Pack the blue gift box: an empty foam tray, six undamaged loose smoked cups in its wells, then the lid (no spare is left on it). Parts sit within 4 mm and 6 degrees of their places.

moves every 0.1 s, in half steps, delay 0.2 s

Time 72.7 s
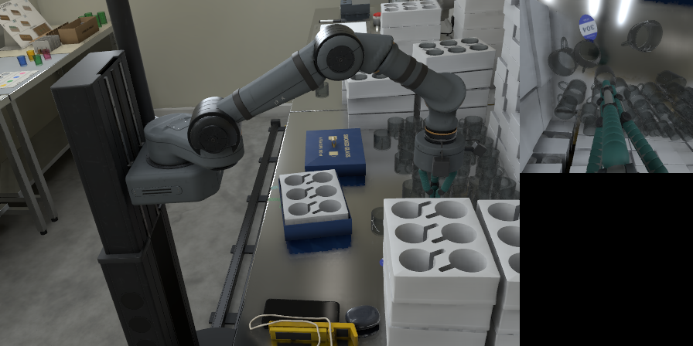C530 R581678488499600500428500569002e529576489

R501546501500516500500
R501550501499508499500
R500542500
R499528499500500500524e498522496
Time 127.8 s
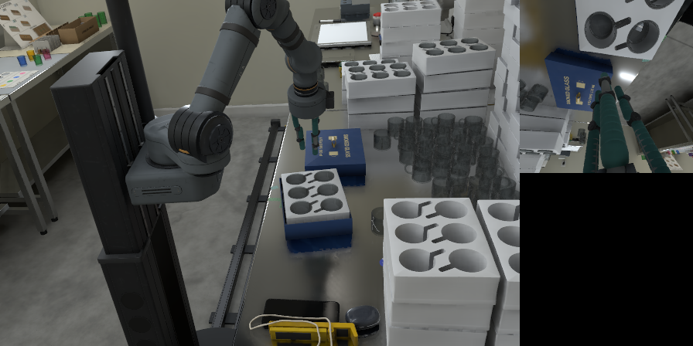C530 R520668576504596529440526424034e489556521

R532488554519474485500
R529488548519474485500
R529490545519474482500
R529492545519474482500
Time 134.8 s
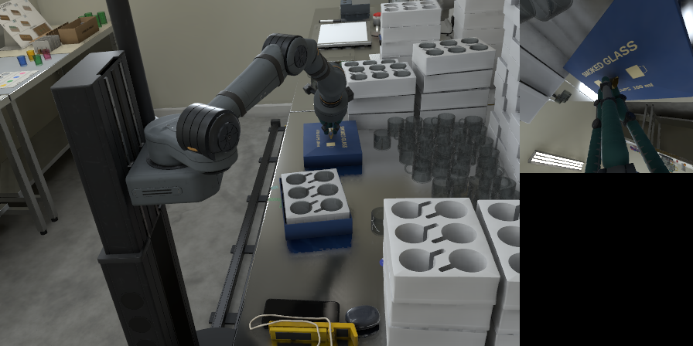C530 R538682623505579561494561421016e504590540

R493468439
R491466418501496501500
R490464407501494501500
R490462404
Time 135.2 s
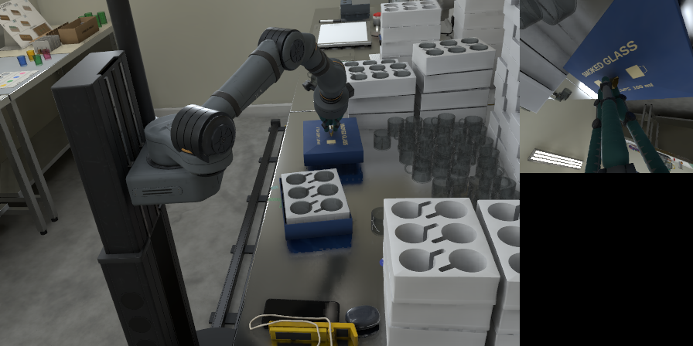C530 R537675614505579561495561421016e500582530

R489462406499494501500
R487464404499494501500e476464437
R489468403499494501500e472468436
R490474399499496501500
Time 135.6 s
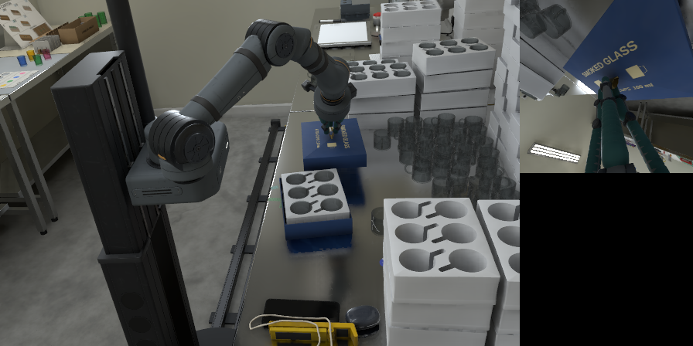C530 R536667595503579562497562421016e496576519

R490480399499496501500
R490488399500496503500
R489496400500494503500
R492498406
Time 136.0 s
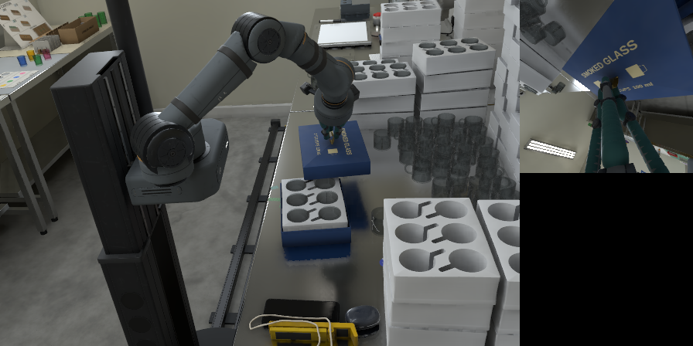C530 R533662574501579562500562421016e490569505

R494500415500496500500
R493500439
R496500463
R498500485
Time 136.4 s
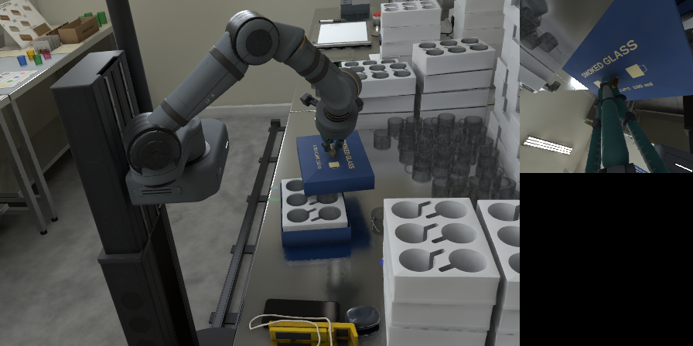C530 R531661553499579562502562421016e488566494

hold
hold
hold
R501500499
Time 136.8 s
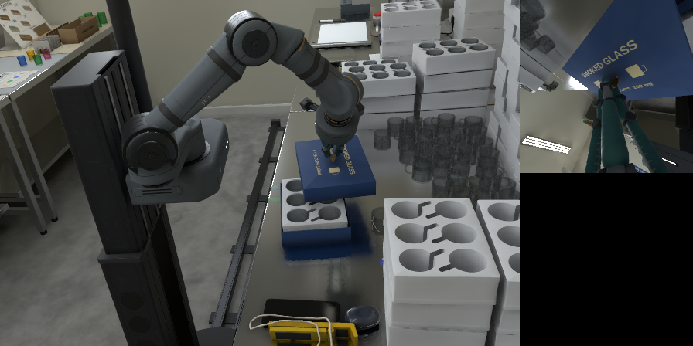C530 R531661548498579562502562421016e488565491

hold
hold
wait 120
R490500488499500501500
R476500470497502503500
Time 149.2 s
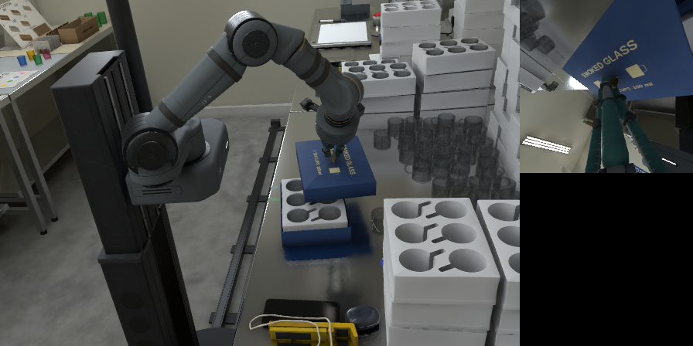C530 R531661548499579562502562421016e488565491

R460498447493504505500e476472478
R447498430490506507500e475458471
R450500430490506507500
R458502442493504507500
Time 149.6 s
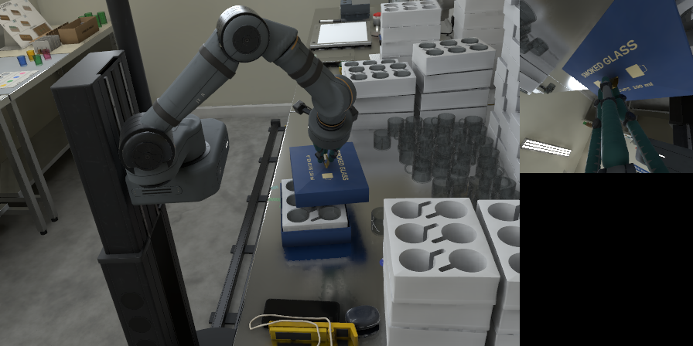C530 R524661540498581559499559419016e484562488

R472508463
R485514481
R495522493499500501500e515502498
R500526497
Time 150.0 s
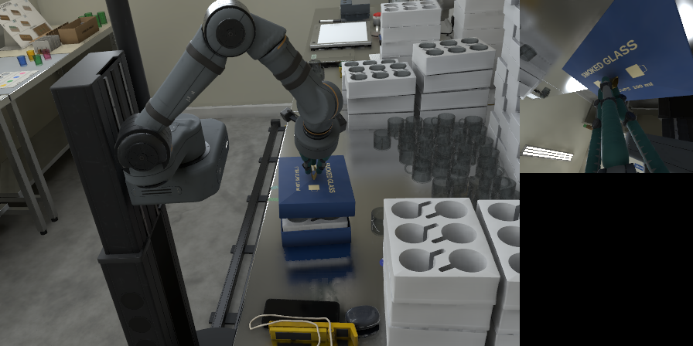C530 R516662529497583556494556417016e479557483

R500526500
R500522500
R496514496
R491508492
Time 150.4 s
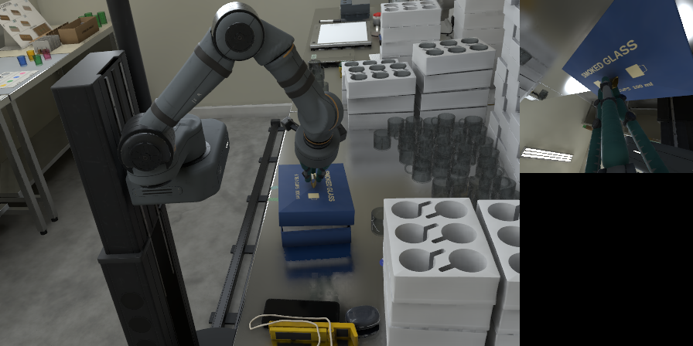C530 R516668528496583556494555417016e483559483

R490512493503500494500
R493520493505500491500
R496524496504500493500e508512494
R500522500500500497517
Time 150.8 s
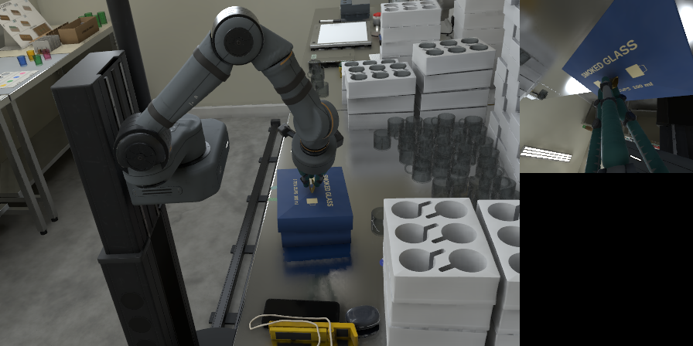C530 R514671527499582557496557418016e482561482

R503514500
R501504501
R500502500500500500500
hold
